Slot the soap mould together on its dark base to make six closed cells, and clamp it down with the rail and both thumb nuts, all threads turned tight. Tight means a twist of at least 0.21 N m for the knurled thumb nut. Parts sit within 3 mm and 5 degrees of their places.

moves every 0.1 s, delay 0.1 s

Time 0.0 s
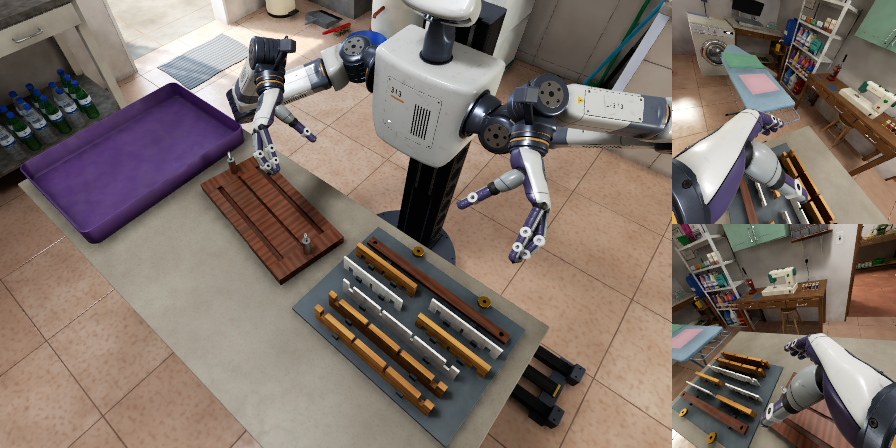C553 R476650414559565452438498422096t515488623i521606624m504606625r487607622l472604602e434685500 L561632350433562460445493583096t515512623i521394624m504394625r487393622l472396602e659622398

hold
R500499500 L500499500
R500495500e500495500 L500495500e500495500
R500490500e500490500 L500490500e500489500
R500484500e500484500 L500484500e500484500
R500480500e500480500 L500480500e500480500
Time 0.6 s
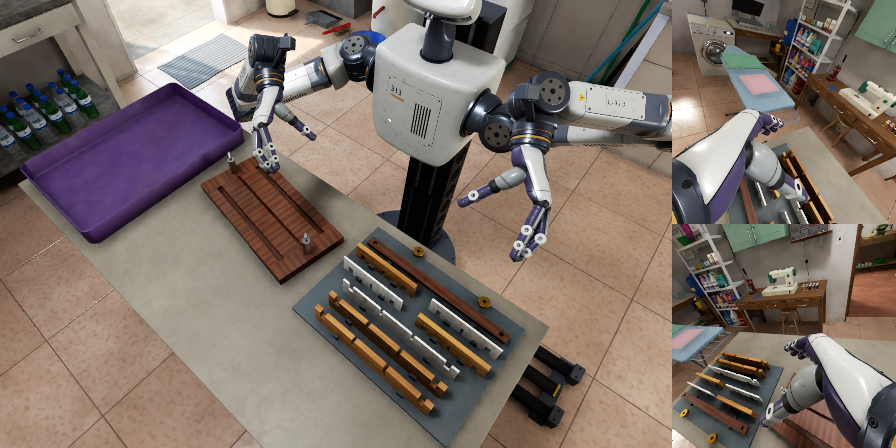C553 R476649414559565452438498422096t515488623i521606624m504606625r487607622l472604602e434683500 L561631350433562460445493583096t515512623i521394624m504394625r487393622l472396602e659620398

R500475500e500475499 L500475500e500476501
R500471500e499473498 L500471500e499474502
R500475500e500476499 L500475500e500477501
R500476500e500477499 L500476500e500477500
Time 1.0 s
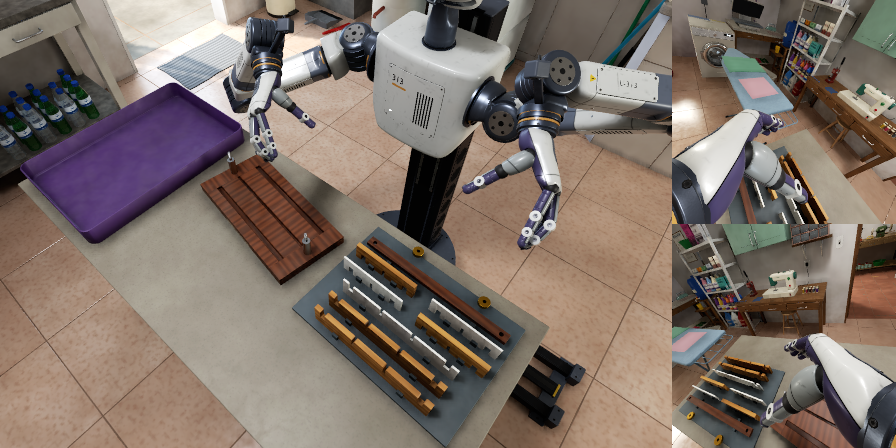C553 R476640414559565452438498422096t515488623i521606624m504606625r487607622l472604602e434674500 L561623350433562460445493583096t515512623i521394624m504394625r487393622l472396602e659611398

R500478500e500478500 L500478500e500478499
R500476500e500477500 L500477500e500477500
R500477500e500477500 L500477500e500477500
R500478500e500478501 L500478500e500477500
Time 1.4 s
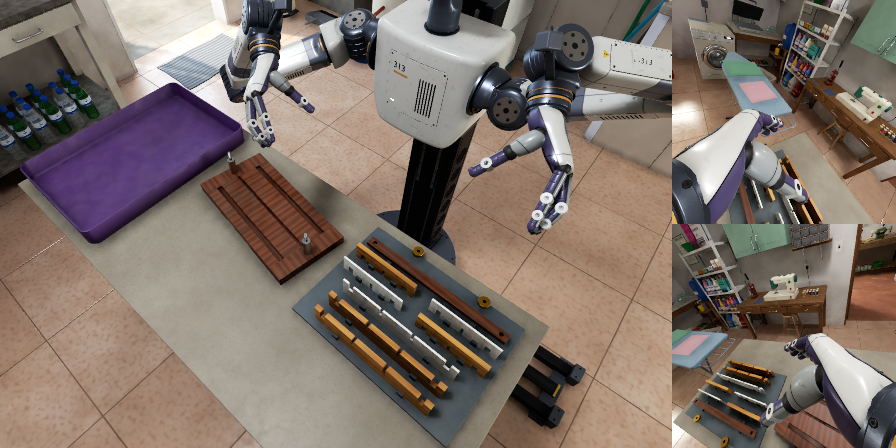C553 R476631414559565452438498422096t515488623i521606624m504606625r487607622l472604602e434664499 L561613350433562460445493583096t515512623i521394624m504394625r487393622l472396602e659602398

R500478500e500477501 L500477500e500477500
R500478500e500478501 L500478500e500478500
R500477500e500478500 L500477500e500478500
R500478500e500478500 L500478500e500478500
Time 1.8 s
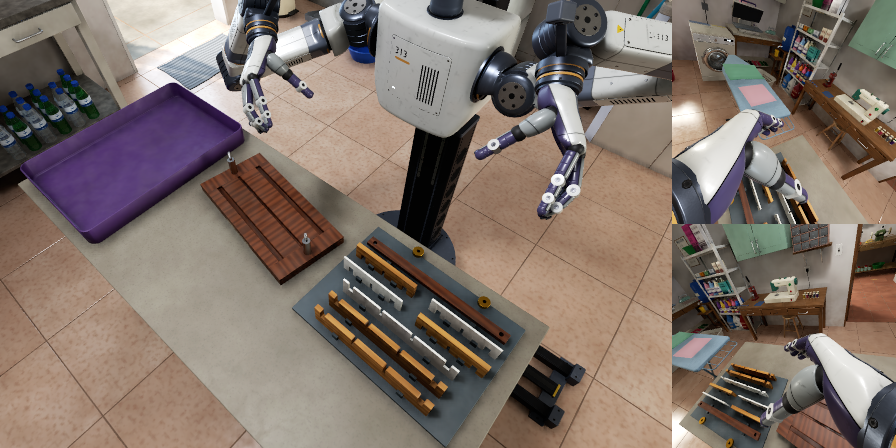C553 R476622414559565452438498422096t515488623i521606624m504606625r487607622l472604602e434655500 L561604350433562460445493583096t515512623i521394624m504394625r487393622l472396602e659593398

R500477500e500477500 L500477500e500477500
R500477500e500477500 L500478500e500477500
R500477500e500477500 L500477500e500477500
R500478500e500478500 L500478500e500478500
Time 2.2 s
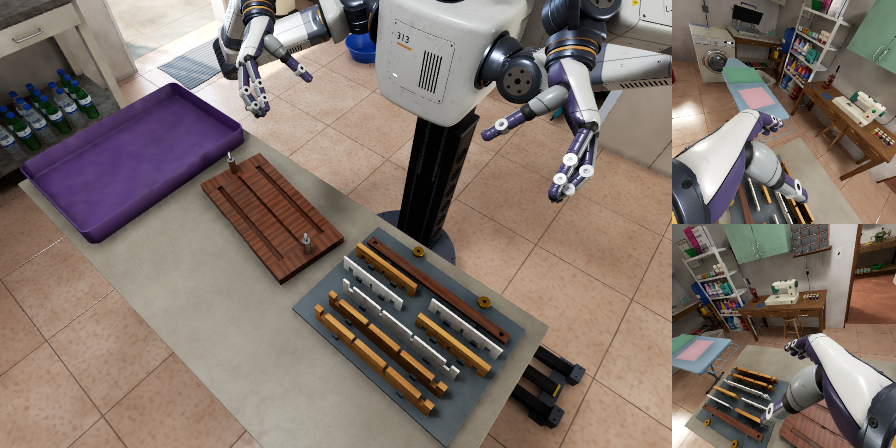C553 R476611414559565452438498422096t515488623i521606624m504606625r487607622l472604602e434646499 L561593350433562460445493583096t515512623i521394624m504394625r487393622l472396602e659584398

R500479500e500479500 L500478500e500479500
R500480500e500479500 L500480500e500479500
R500479500e500479501 L500480500e500479500
R500479500e500479500 L500479500e500478500
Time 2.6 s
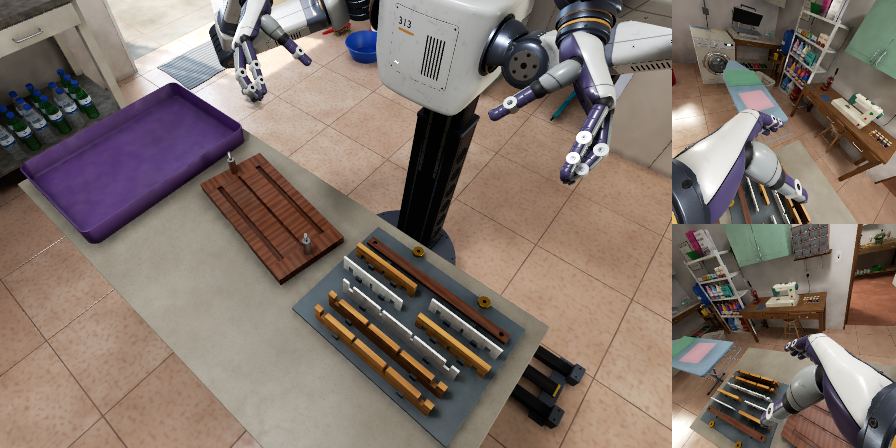C553 R476603414559565452438498422096t515488623i521606624m504606625r487607622l472604602e434637499 L561585350433562460445493583096t515512623i521394624m504394625r487393622l472396602e659575398

R500478500e500479500 L500478500e500478499
R500480500e500479501 L500479500e500478499
R500483500e500481503 L500483500e501481498
R500488500e500486503 L500488500e501485498
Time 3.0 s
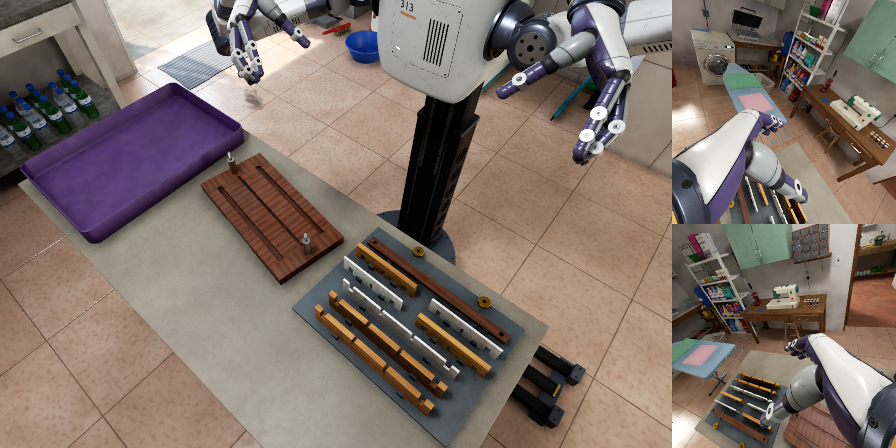C553 R476594414559565452438498422096t515488623i521606624m504606625r487607622l472604602e434629500 L561576350433562460445493583096t515512623i521394624m504394625r487393622l472396602e659567398

R500493500 L500493500
hold
R500499500
hold
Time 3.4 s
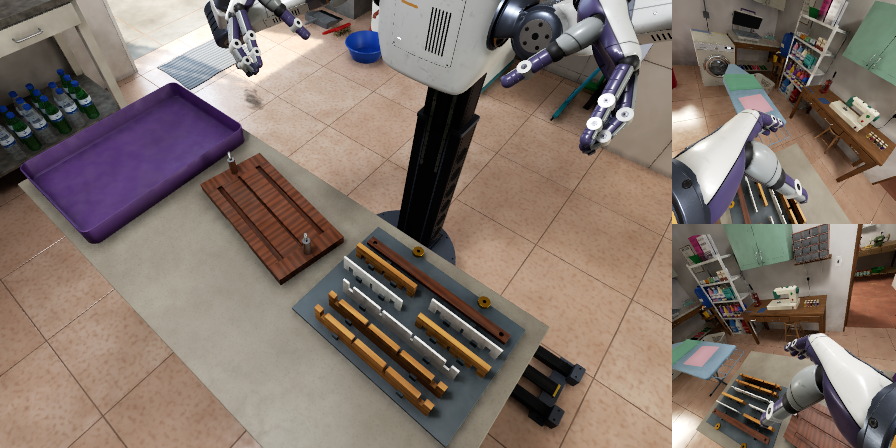C553 R476591414559565452438498422096t515488623i521606624m504606625r487607622l472604602e434625500 L561573350433562460445493583096t515512623i521394624m504394625r487393622l472396602e659563398

hold
hold
B500496500
B500485500
B500470500
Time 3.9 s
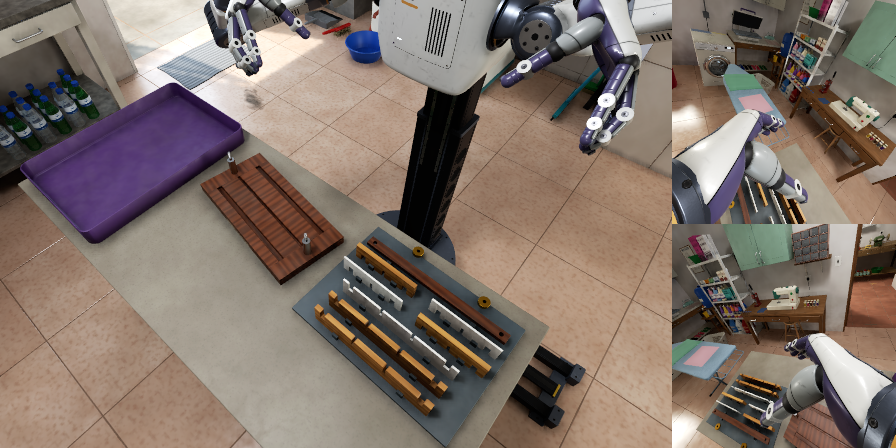C553 R476591414559565452438498422096t515488623i521606624m504606625r487607622l472604602e434625501 L561573350433562460445493583096t515512623i521394624m504394625r487393622l472396602e659563398

B500456500
B500446500
B500442500
B500444500
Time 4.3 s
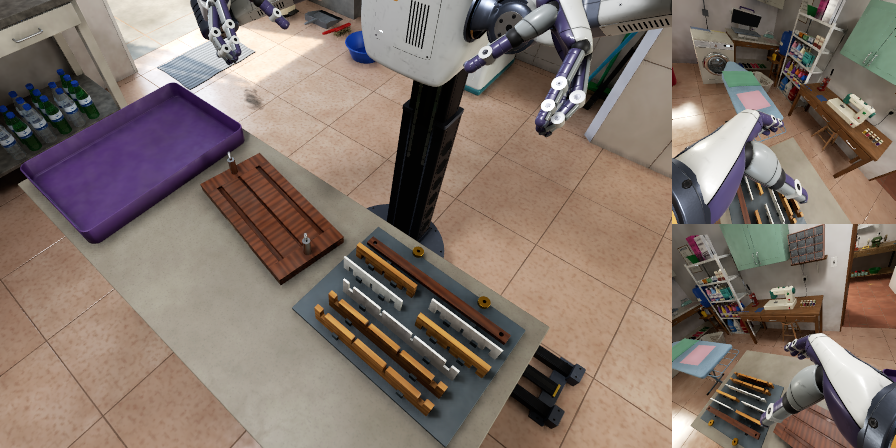C553 R464591425558565452438498422096t515488623i521606624m504606625r487607622l472604602e421625512 L549573361432562460445493583096t515512623i521394624m504394625r487393622l472396602e646563409

B500453500
B500466500
B500482500
hold
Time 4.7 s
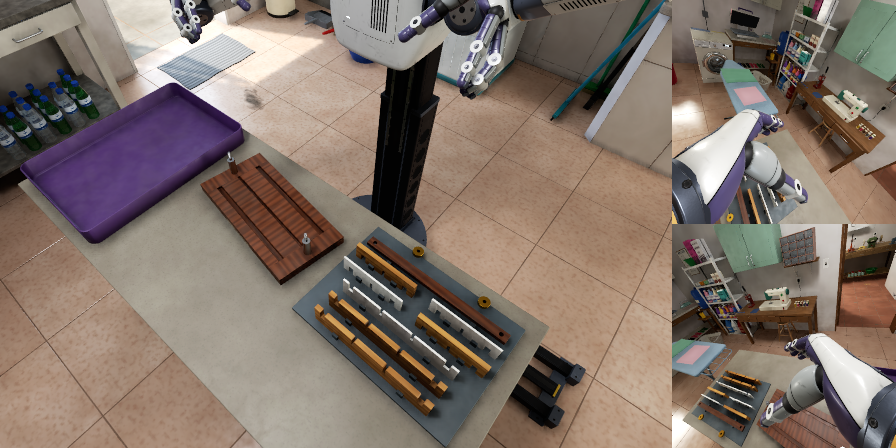C553 R446591440559565451438498422096t515488623i521606624m504606625r487607622l472604602e405625525 L531573376433562460445494583096t515512623i521394624m504394625r487393622l472396602e630563423

hold
hold
hold
hold
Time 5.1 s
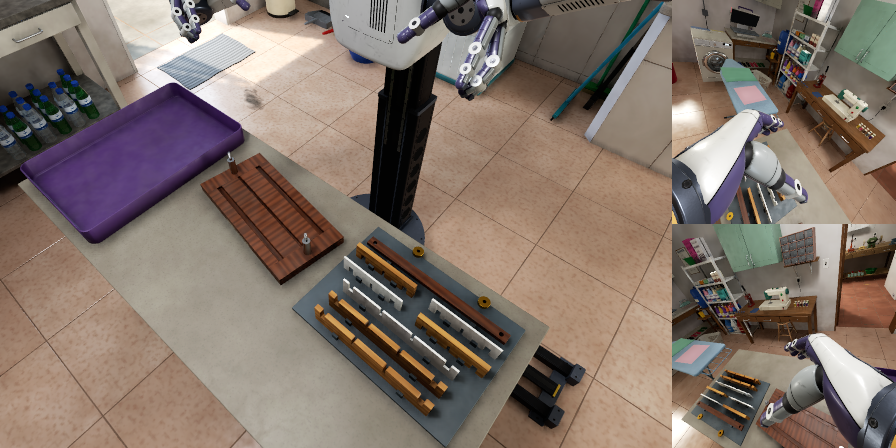C553 R448591439558565452438498422096t515488623i521606624m504606625r487607622l472604602e405625526 L532573375433562460445493583096t515512623i521394624m504394625r487393622l472396602e629563423

hold
hold
hold
hold
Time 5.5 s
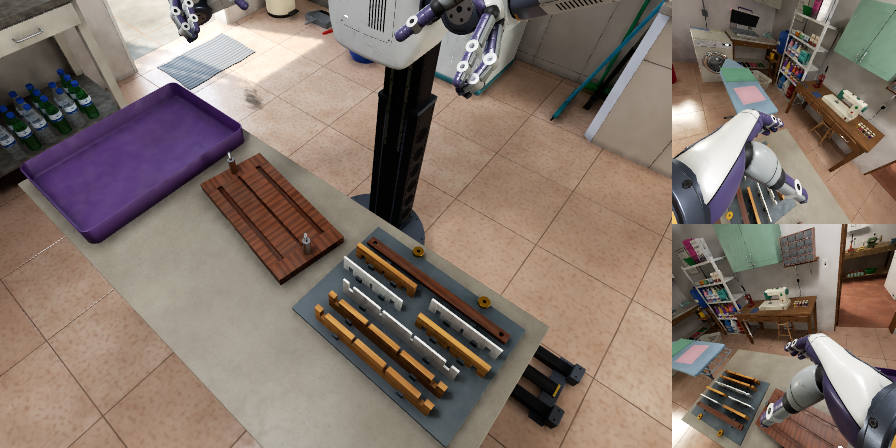C553 R446591440559565452438498422096t515488623i521606624m504606625r487607622l472604602e405625526 L531573376433562460445493583096t515512623i521394624m504394625r487393622l472396602e629563423

hold
Li501500500r500508501l500501501
Li502500500m501500500r500538496l502520507
Li502500500m502500500r502563471l505552498
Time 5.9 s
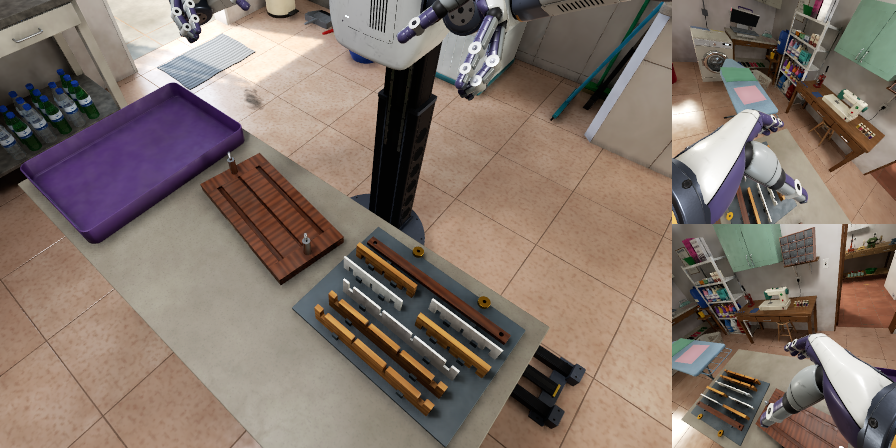C553 R447591439558565452438498422096t515488623i521606624m504606625r487607622l472604602e405625526 L532573376433562460445493583096t515512623i521394624m504394625r487393622l472396602e629563424

Lr502553450l507562471
Lr502526452l505541452
Lr501504473l502514462
Ll500500483
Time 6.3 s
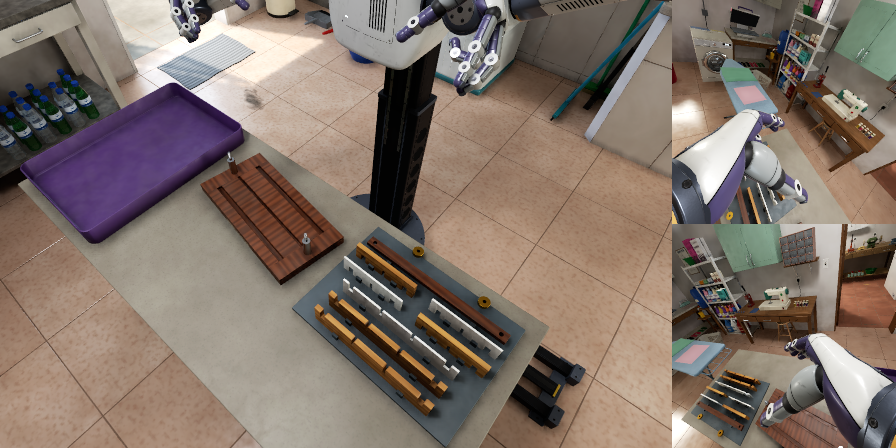C553 R447591439559565452438498422096t515488623i521606624m504606625r487607622l472604602e404625526 L531573376433562460445493583096t515512623i523394624m506394625r489460576l479462578e629563424

hold
Lr500500499l500499498
Ri501500500r500492501l500499501 Ll501499499
Ri502500500m501500500r500462496l502480507 Ll501499499
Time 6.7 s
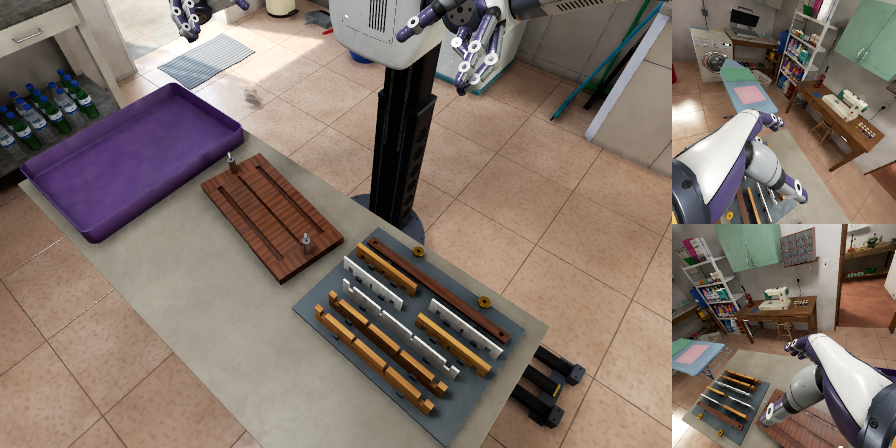C553 R447591440559565452438498422096t515488623i521606624m504606625r487607622l472604602e404625526 L531573376433562460445493583096t515512623i523394624m506394625r490460567l478462561e629563424

Rm502500500r502437471l505448498
Rm502500500r502447450l507438471
Ri501500500r502474452l505459452
Rr501496473l502486462
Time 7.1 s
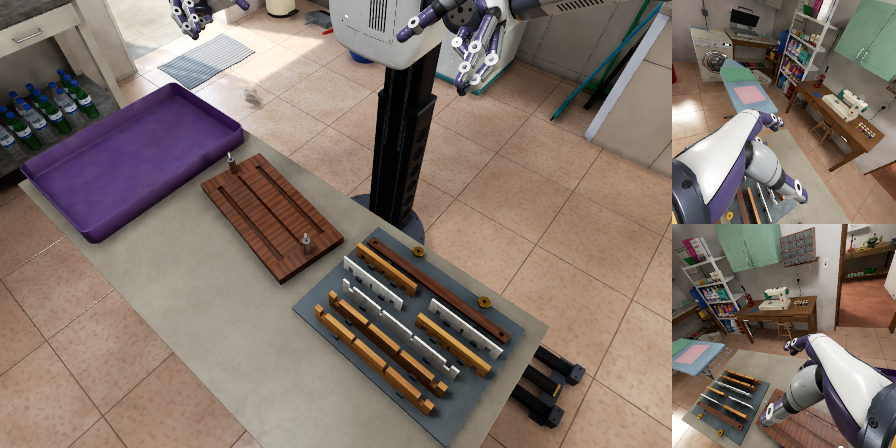C553 R447591439559565452438498422096t515488623i523605624m505606625r488552606l475565607e404625526 L531573376433562460445493583096t515512623i523394624m506394625r490460566l479461560e629563424

Rl500500483
hold
Rr500500499l500501498
R502501501500500498500r500500499l501501499
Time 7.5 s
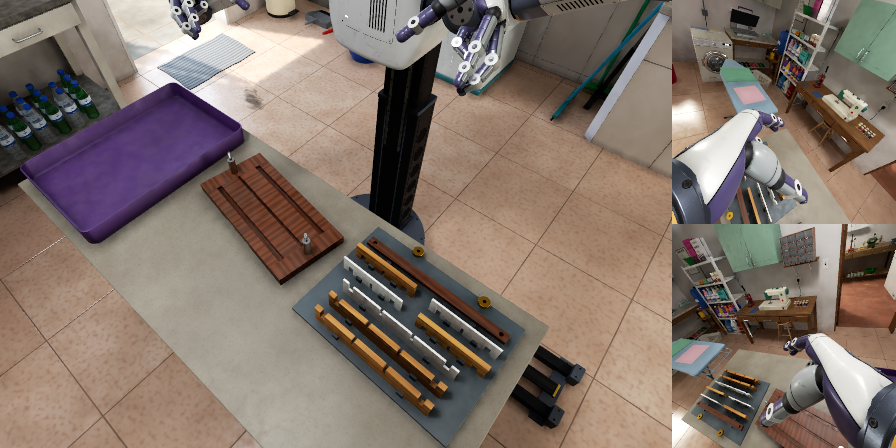C553 R447591439559565452438498422096t515488623i524605624m506606625r490540567l478538561e404625526 L531573376433562460445493583096t515512623i523394624m506394625r490460566l479461560e629563424

R504502502501499495500l501501499e499500505
R508503503502498490500e498500509
R511504504503498486500e497500513
R514505505503497481500e498501516
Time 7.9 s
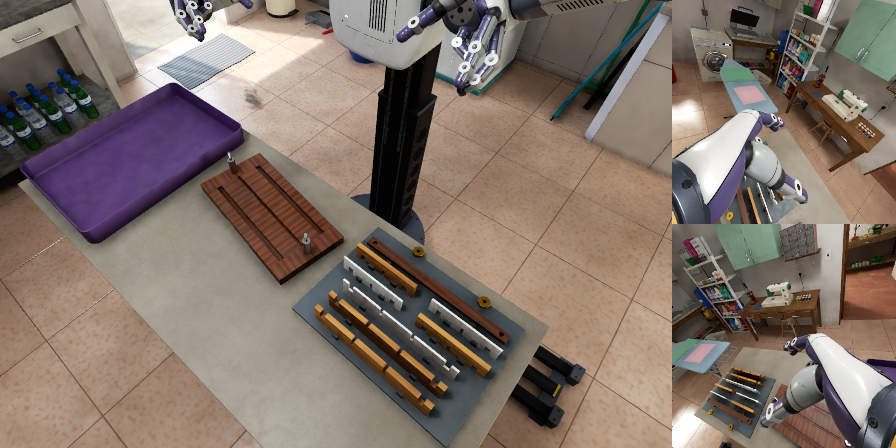C553 R449591440563562453438503421096t515488623i524605624m506606625r490540566l479539560e404625528 L531573376433562460445493583096t515512623i523394624m506394625r490460566l479461560e629563424

R516506507505497477500e497501520
R517505510507497472500e498501522
R518503512509498467500e498501526
R516500513511500462500e498499531
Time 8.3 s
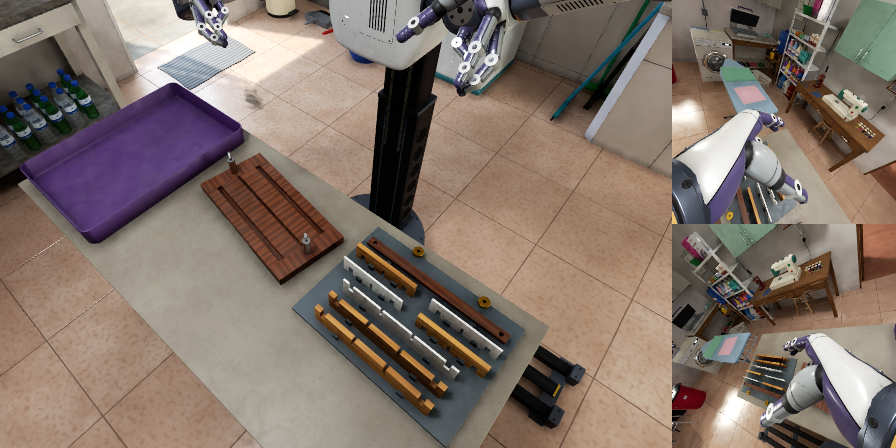C553 R457593444583539460448530420096t515488623i524605624m506606625r490540566l479539560e403626535 L531573376433562460445493583096t515512623i523394624m506394625r490460566l479461560e629563424

R513497513514501457500e499498532
R509494513517502453500e500497533
R503491512519504449500e501496536
R495490509522507446500e502494538
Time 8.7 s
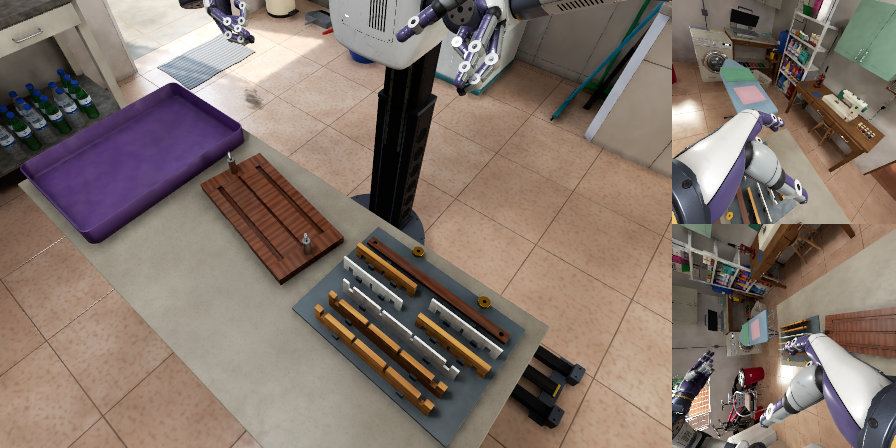C553 R462589449592492461477569431096t515488623i524605624m506606625r490540566l479539560e403625547 L531573376433562460445493583096t515512623i523394624m506394625r490460566l479461560e629563423

R485490506525509442500e504493538
R475492503526511440500e506492538
R465497500527513437500e507489540
R455504498528515435500e509487538
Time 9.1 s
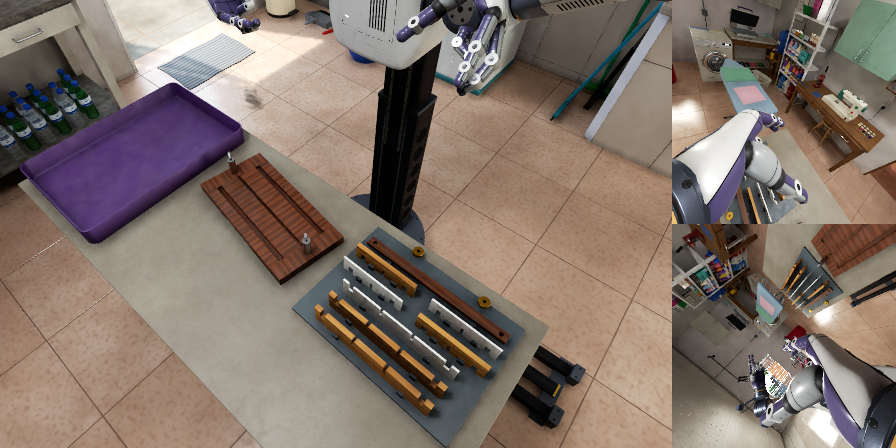C553 R454584450558446439534584458096t515488623i524605624m506606625r490540566l479539560e404622562 L531573376432562460445493583096t515512623i523394624m506394625r490460566l479461560e629563423

R447513498529517435500e510485537
R442523500528519435500e511484536
R438534503527521435500e512483534
R438543509525523436500
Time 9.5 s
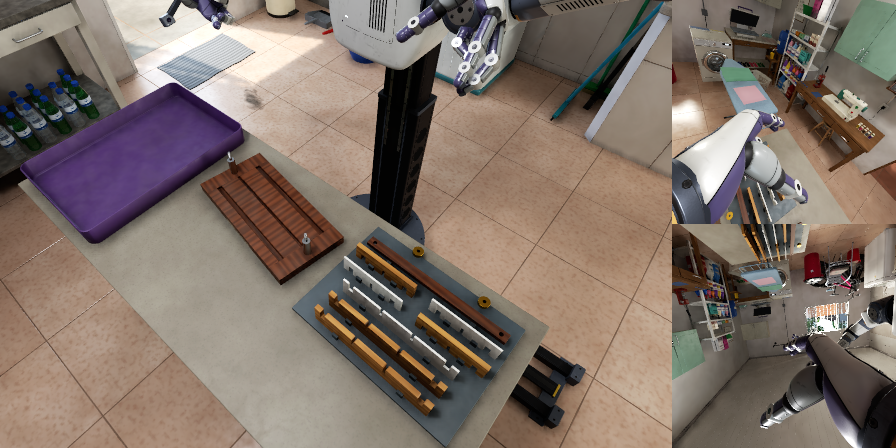C553 R433588448498450414582548470096t515488623i524605624m506606625r490540566l479539560e408616577 L531573376432562460445493583096t515512623i523394624m506394625r490460566l479461560e629563423

R441550516524525439500
R446556523522527442500
R453557530519528446500
R461558535517528450500
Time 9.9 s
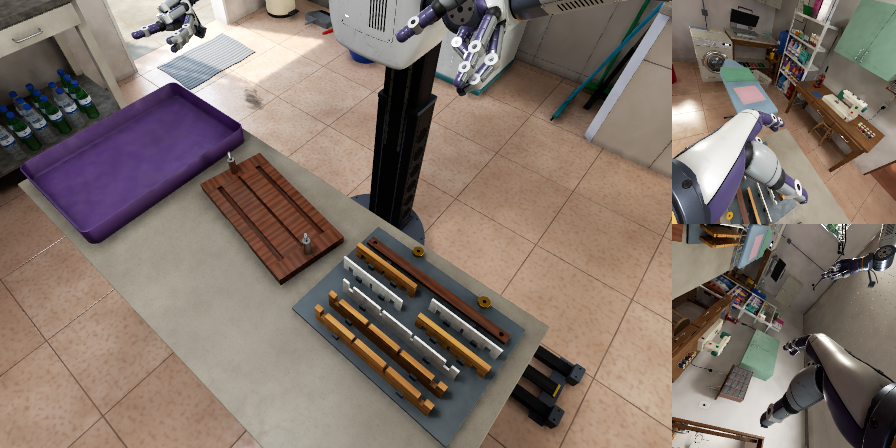C553 R405613456443514419579481441096t515488623i524605624m506606625r490540566l479539560e413609589 L531573376433562460445493583096t515512623i523394624m506394625r490460566l479461560e629563423

R468556539516529454500
R475551540514528459500
R482545540512526465500e510484512
R488539537510523471500e510488511
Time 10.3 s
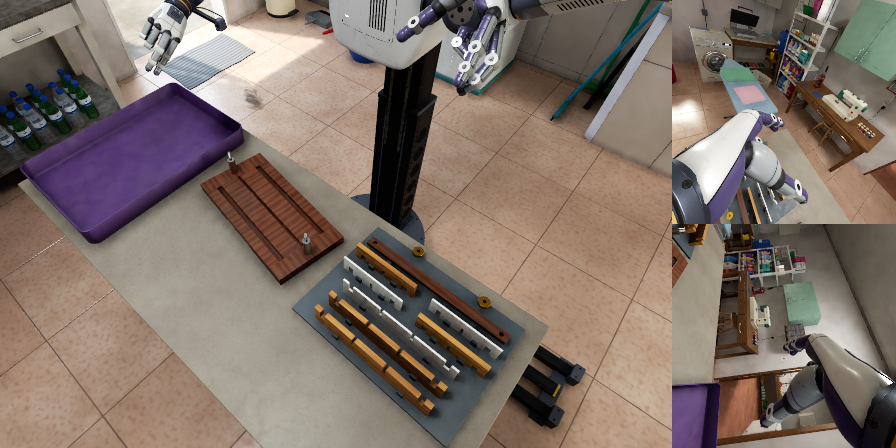C553 R392636472442565450531461413096t515488623i524605624m506606625r490540566l479539560e418600597 L531573376433562460445493583096t515512623i523394624m506394625r490460566l479461560e629563423

R493532533509520476500
R496525528507517481500
R498518521505513486500
R499512514503508491500
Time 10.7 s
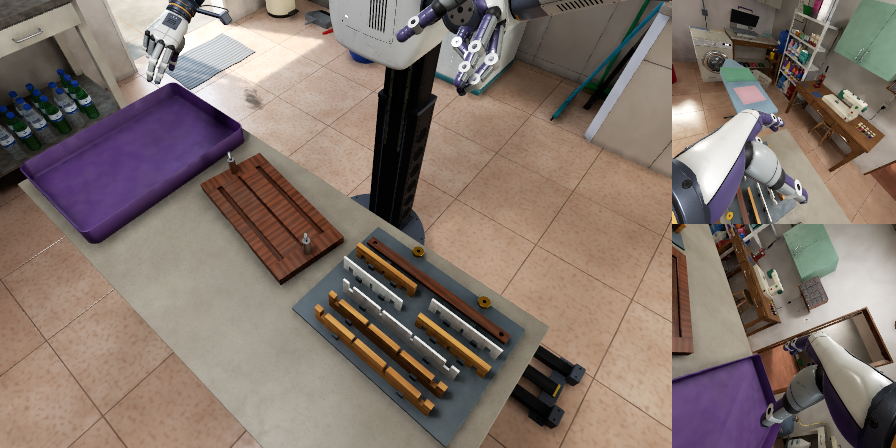C553 R390649486456585472495466406096t515488623i524605624m506606625r490540566l479539560e422596601 L531573376433562460445493583096t515512623i523394624m506394625r490460566l479461560e629563424

R500506506502504496500
R499501502501501499500
hold
hold
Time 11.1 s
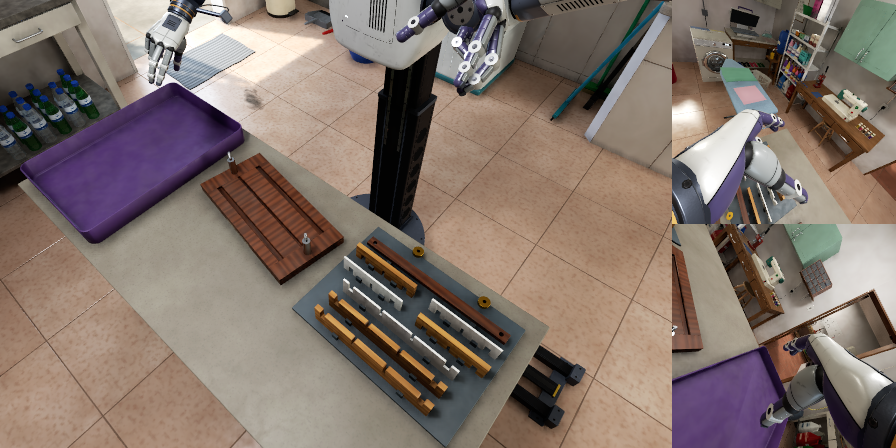C553 R390651488460588476488469406096t515488623i524605624m506606625r490540566l479539560e423595602 L531573376433562460445493583096t515512623i523394624m506394625r490460566l479461560e629563424

hold
Rt500506501i500491501m500493500 L499506497500502499500t500494501i500509501m500507500
Rt500512501i500485501m500488500 L498514493500505498500t500488501i500515501m500512500
Rt500513501i500486500m500488500 L496528486499509497500t500487501i501514501m500512500
Rt500513500i500489500m500488500 L495540479499513496500t500487500i501511500m500512500
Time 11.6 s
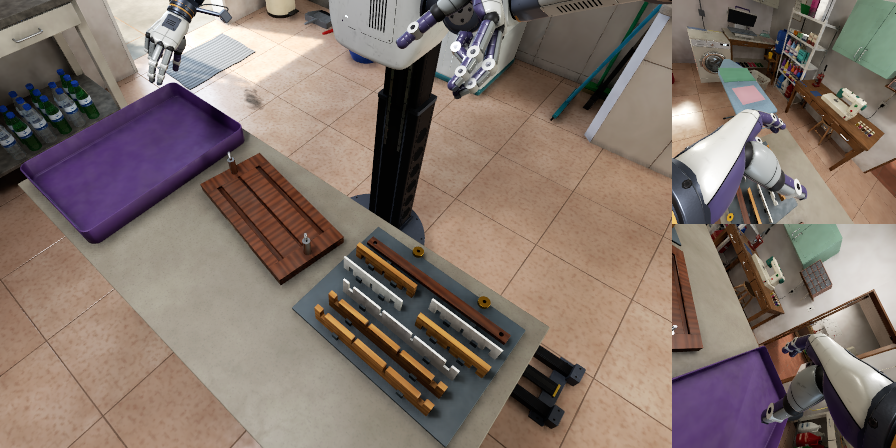C553 R390651488459588476488469406095t515491624i524599625m506602625r490540566l479539560e423594602 L531574375432563461446494584095t515509624i523400625m506398625r490460566l479461560e630565422

Rt500512500i500488500m500488500 L494548475499516495500t500488500i500511500m500512500
R501500499t500513500i500487500m500488500 L494552473499517495500t500487500i500510500m500512500
Rt500513500i500488500m500488500 L493554473498517495500t500487500i500511500m500512500
Rt500511500i500495500m500489500 L492555473498518494500t500489500i500512500m500512500e490587482
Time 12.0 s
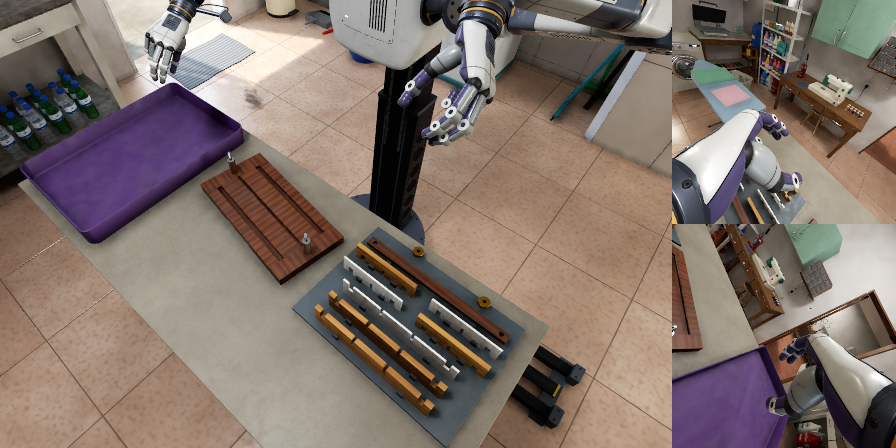C553 R390651488459588476488469406057t515510624i524580625m506584625r490540566l479539560e423594602 L529593366430567475465498594058t515490624i524418626m506416625r490460566l479461560e632586414

Rt500503500i500496500m500495500 L491554474498518494500t500490500i500511500m500512500e488577491
Rt500502500m500496500 L492555473498517494500t500491500i500506500m500505500
L492554474498517494500t500498500i500504500m500505500
Rt501510498i500495499m500494498r500500498l500500498 L492554475498518494500t500497500
